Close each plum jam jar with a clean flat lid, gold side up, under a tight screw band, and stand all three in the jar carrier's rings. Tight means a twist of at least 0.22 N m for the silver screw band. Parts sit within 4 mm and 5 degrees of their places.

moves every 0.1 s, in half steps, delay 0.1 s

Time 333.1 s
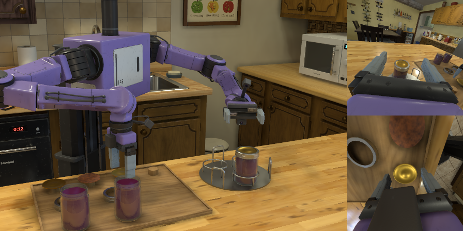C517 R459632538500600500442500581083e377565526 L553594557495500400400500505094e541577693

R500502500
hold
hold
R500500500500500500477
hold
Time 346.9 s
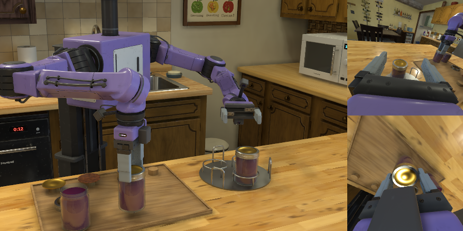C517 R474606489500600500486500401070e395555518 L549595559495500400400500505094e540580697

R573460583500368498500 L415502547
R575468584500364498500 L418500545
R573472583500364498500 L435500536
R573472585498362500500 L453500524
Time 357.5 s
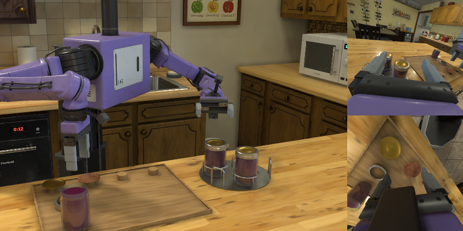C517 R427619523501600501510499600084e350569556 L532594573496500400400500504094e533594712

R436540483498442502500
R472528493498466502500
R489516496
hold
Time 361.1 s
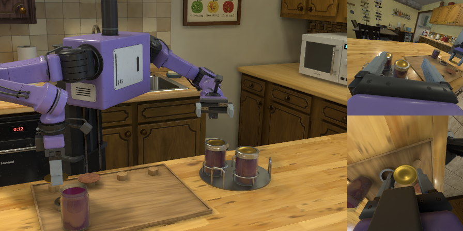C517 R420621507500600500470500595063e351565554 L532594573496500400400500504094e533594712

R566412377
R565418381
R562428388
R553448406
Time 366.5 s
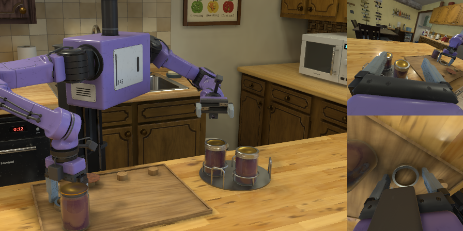C517 R428636496500600500412500547088e360562541 L532594573496500400400500504094e533594712

R500500500500500500468
hold
hold
hold
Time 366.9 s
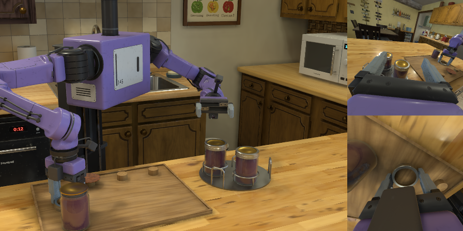C517 R428636496500600500412500547070e360562541 L532594573496500400400500504094e533594712

R500496500
R500478500500498500500
R500452500500494500500
R500412500500490500500
R502378500500488500500
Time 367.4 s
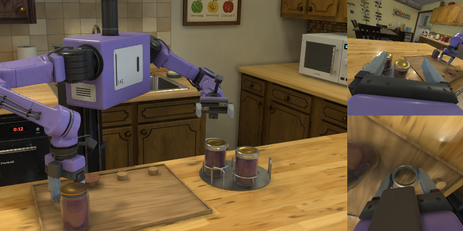C517 R428633496500600500411500546070e359562541 L532594573496500400400500504094e533594712

R505358493500486500500
R511362480500486500500
R526400441502486502500
R542446401502486502500
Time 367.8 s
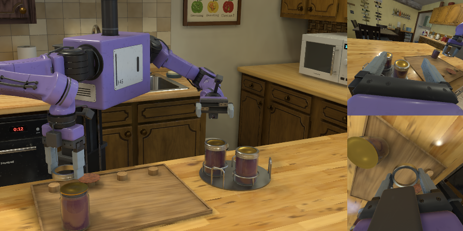C517 R429608494500600499408501538070e361558540 L532594573496500400400500504094e533594712

R553482381500486500500
R550500388498486500500
R537508419498488500500
R520512452498490500500
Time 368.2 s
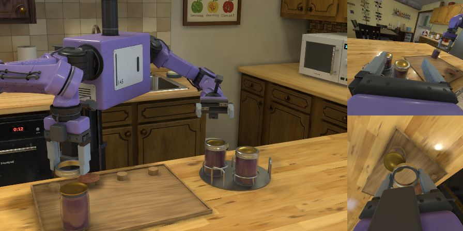C517 R437604477500600501405499531070e371557530 L532595573496500400400500504094e533594712

R510512478
hold
R502504498
hold
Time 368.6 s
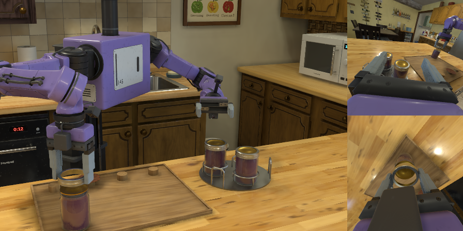C517 R439606471500600500404500527070e377557526 L532594573496500400400500504094e533594712

hold
hold
R500510500
R500520500
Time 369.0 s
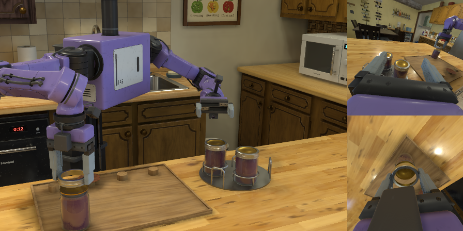C517 R439606471500600500404500527070e377557526 L532594573496500400400500504094e533594712

R500528500
R500526500
R500522500
R500518500
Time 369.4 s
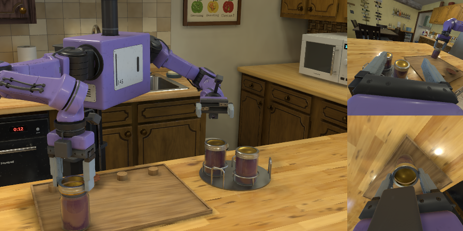C517 R439611471499600500404499527070e376558526 L532594573496500400400500504094e533594712

R500514500
R500514500
hold
hold
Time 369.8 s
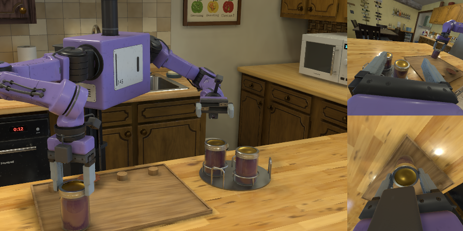C517 R439613471500600500404500527070e376558526 L532594573496500400400500504094e533594712

R500504500500500500500
hold
hold
R500506500500528500500
R500506500500560500500
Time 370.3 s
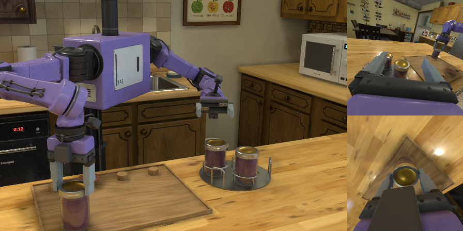C517 R439613471500600500404500528070e376558526 L532594573496500400400500504094e533594712

R500506500500598500500
R500506500500622500500
R500506500500636500500
R500506500500642500500e498500500
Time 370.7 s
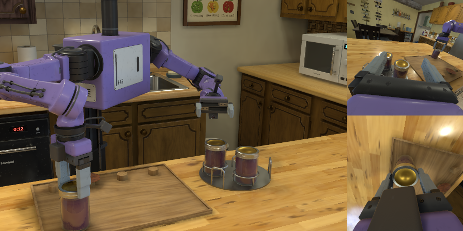C517 R439613471500600500443500582070e376559526 L532594573496500400400500504094e533594712

R500506500500642500500
R500506500500644500500
R500506500500644500500
R500506500500644500500
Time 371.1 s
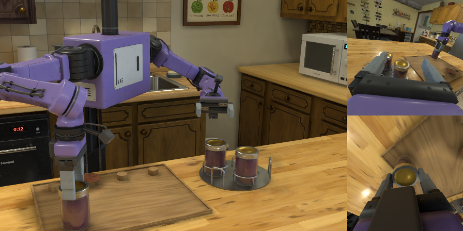C517 R439613471500600500514500599070e376559526 L532594574496500400400500504094e533594712

R500506500500642500500
R500506500500642500500
R500506500500642500500
R500506500500644500500e498500500
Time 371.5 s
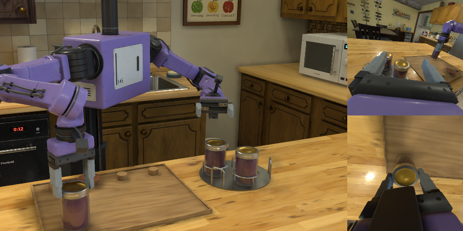C517 R439613471500600500583500555070e376560526 L532594573496500400400500504094e533594712

R500506500500644500500
R500506500500644500500
R500506500500642500500
R500506500500642500500
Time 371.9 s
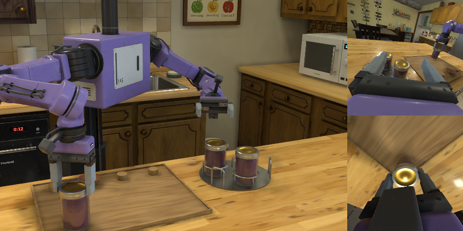C517 R439614471500600500596500473070e376560526 L532594573496500400400500504094e533593712

R500506500500642500500
R500506500500644500500
R500506500500644498500
R500506500500644498500e500500500 Le502500500
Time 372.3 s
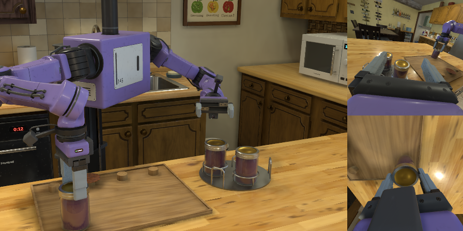C517 R439614471500600500543500410070e376561526 L532594573496500400400500504094e533593712

R500506500500642498500
R500506498502638500500
R500506500502620500500
R500506500500594500500
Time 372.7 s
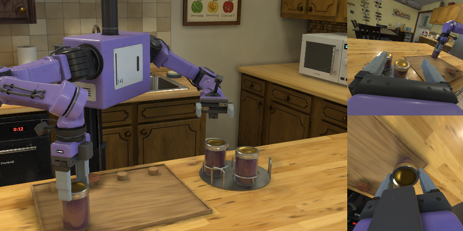C517 R440614471500600500462500408070e376562526 L532594573496500400400500504094e533593712

R500506500500556500500
hold
hold
hold
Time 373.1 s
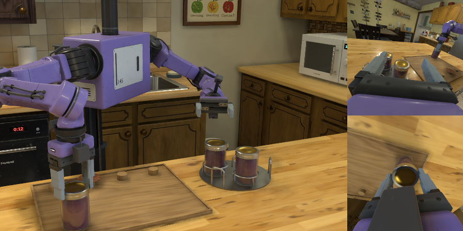C517 R439614471500600500434500425070e377562526 L532594573496500400400500504094e533593712

R505480505
R515458514500496500500 L504500499
R549436538500472500500 L519500505
R587434570500440500500 L539500512
R618438593500404500500 L567502521
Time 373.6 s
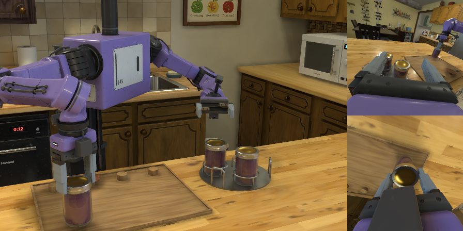C517 R444608474500600500440500420070e379561525 L533594573496500400400500504094e534591713

R629450604500378500500 L588502525
R631462603500362500500 L598502526
R629468604500358500500 L594500524
R629468604500356498500e588478471 L572500520e518440497
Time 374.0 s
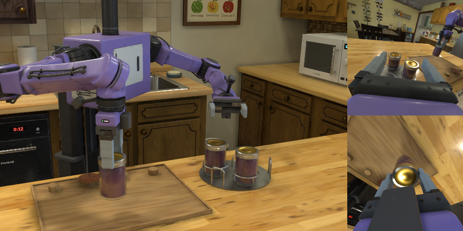C517 R463600489499600500497500400070e386558521 L546595577496500400400500504094e538582714

R628466606500356498500 L551498515e511462496
R630466607502356500500 L528500509e507478495
R632466607500356500500 Le503492495
R632466605500356500500
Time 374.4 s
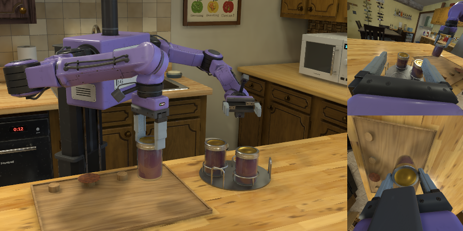C517 R485596507500600500574500433070e403554516 L556595579495500400400500505094e540574714

R632466605500356498500
R629466604500356498500
R630468605500356498500
R630470605500356498500 L498498502
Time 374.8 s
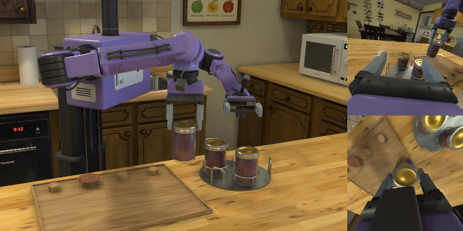C517 R510590528499600500597501524070e431546518 L556595579496500400400500504094e540573713

R632476605500358498500
R634480605500358498500
R632484605500358498500
R629484604500356498500
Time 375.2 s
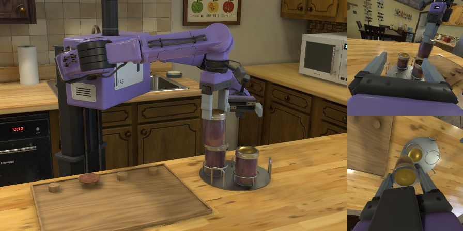C517 R530587543499600500554500584070e449541526 L556595579496500400400500504094e540573713

R620486597499360496500 L498500498
R594488577499380496500 L496500478
R566490554499408496500 L496500452
R535492524500444498500 L493498414
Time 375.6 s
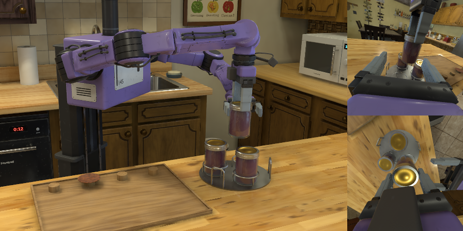C517 R551585561499600500475500597070e469538544 L556595579496500400400500504094e540573713

R513494506 L491498388
L492498392
L494498416
L496498454
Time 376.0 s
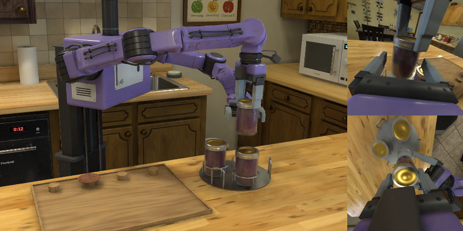C517 R555585564500600500452500588070e473537550 L555595562495500400400500505094e541575697

hold
hold
hold
hold
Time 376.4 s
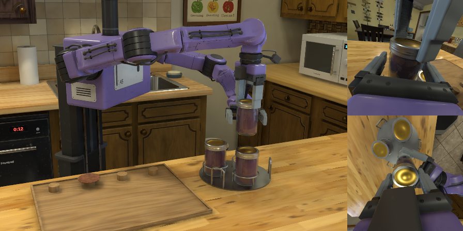C517 R556585564500600500452500588070e473537550 L555595556495500400400500505094e541576691

hold
hold
hold
hold
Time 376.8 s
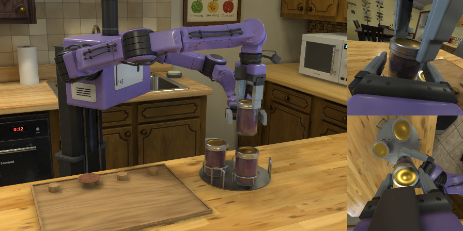C517 R555585564500600500452500588070e473537550 L555595556496500400400500504094e541576692

hold
hold
L498500500500500500473
hold
hold
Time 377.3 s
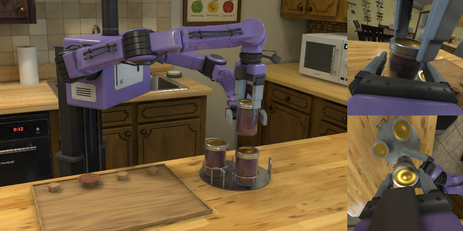C517 R555585564500600500452500588070e473537550 L555595556496500400400500504079e541576692

R498494500
hold
L498498500500500498492
R498496500500514500500
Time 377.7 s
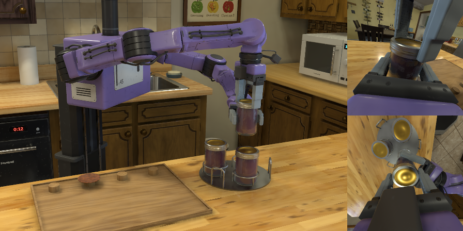C517 R555585564500600500452500588070e473537549 L555595556496500400400500504072e541576691

R498496502500540500500
R498496502500576500500 L498498502
R498496502500606500500
R498496502500626500500
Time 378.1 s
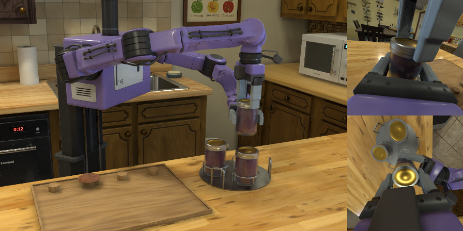C517 R555585564500600500471500596070e473538549 L555595556496500400400500504072e541576691

R498498500500634500500 L498498500
R498498500502636500500
R500498500502636500500
R500496502500638500500e504518499
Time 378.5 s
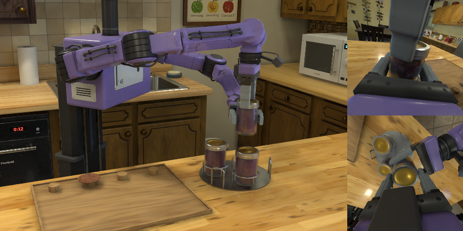C517 R555585564500600500546500589070e473539549 L555595556496501400400500504072e541576692

R500498502500638500500
R500498502500638500500
R500498500502636500500
R498498500502636500500
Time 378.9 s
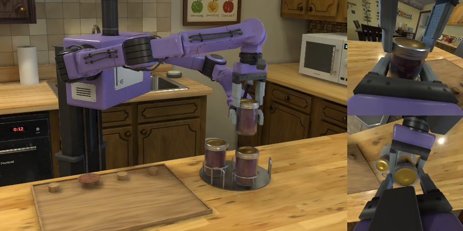C517 R555585564500600500596500526070e474542549 L555595556496500400400500504072e541576692

R498498500500636500500 L498496500
R498498500500628500500
R500498502500614500500
R500498502500590500500
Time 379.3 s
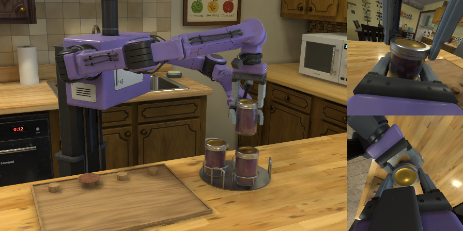C517 R555585564500600500586500448070e474544548 L555595556496500400400500504072e541576692

R500498500500568500500
R498498500500544500500
hold
R498498500500512500500
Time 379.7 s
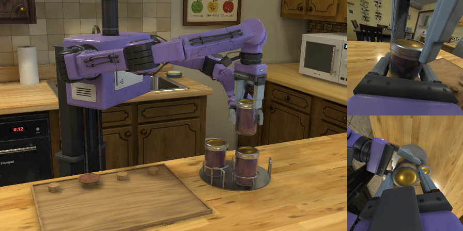C517 R556585564500600500555500416070e474545548 L555595556494500400400500506072e541574691

hold
hold
L502498502500498500522
hold
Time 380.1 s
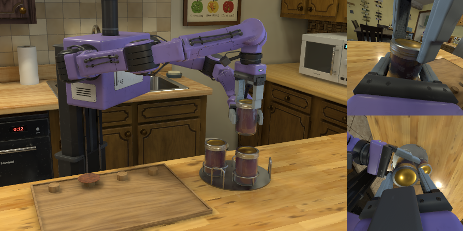C517 R556585564500600500551500414070e474545548 L555595556494500400400500506072e541575691

hold
hold
L499500504
L499498518
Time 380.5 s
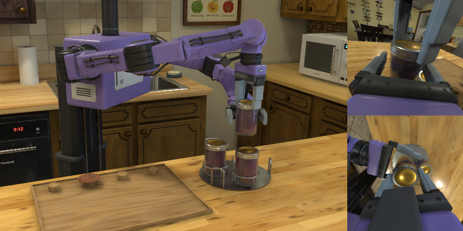C517 R556585564500600500550500414070e474545548 L555595556495501400400500505094e541575692

R498498500 L501498540
R498518502 L503498577
R500544502 L504500607
R500584502 L504500617
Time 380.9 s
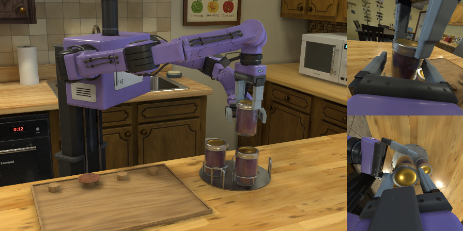C517 R556586564500600500550500414070e474546548 L555594562495501400400500505094e542575697

R500612502 L504500607
R498622500 L501500579
R498610500 L501500551
R498580498 L498498525
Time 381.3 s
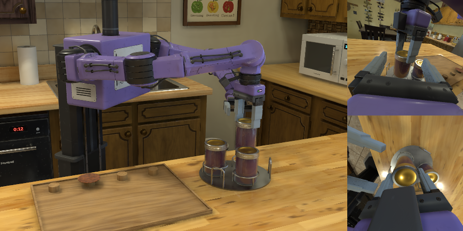C517 R556603564500600500550500414070e474555546 L557595581496501400400500504094e540573715

R496550501 L498498511
R498522500
hold
hold
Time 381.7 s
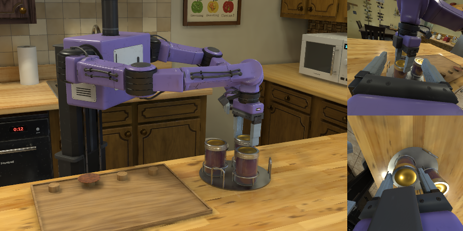C517 R556615564500600500550500414070e474562545 L556594584495500400400500505094e540572717

hold
hold
hold
R498502500500500500514
hold
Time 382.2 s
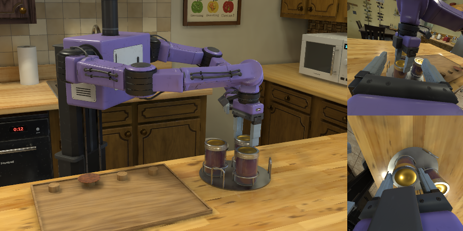C517 R556615564500600500550500414070e474562545 L556594584495500400400500505094e540571717

hold
hold
R500490500 L501498504
R500470500 L501494508
R500440488 L501488516
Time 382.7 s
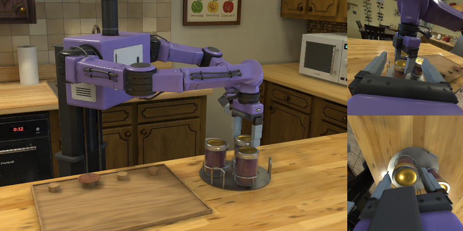C517 R556615564500600500550500414084e474562545 L556594584495500400400500505094e540571717

R499412468 L501478528
R496400442 L500472536
R494408420 L501466540
R494428420 L500470536
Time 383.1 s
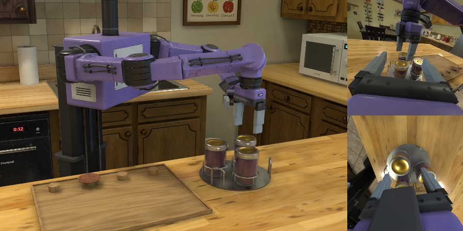C517 R555600558500600500550500414084e473555544 L557591589495500400400500505094e539569721

R497452436 L501474532
R497472460 L502480524
R499486480 L501488518
L500492510
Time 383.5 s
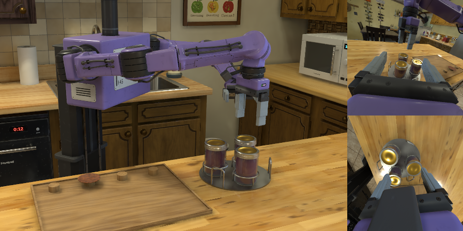C517 R555592547500600500550500414084e472549544 L557586594495501400400500505094e537565727

L499496504
R500500498
hold
hold
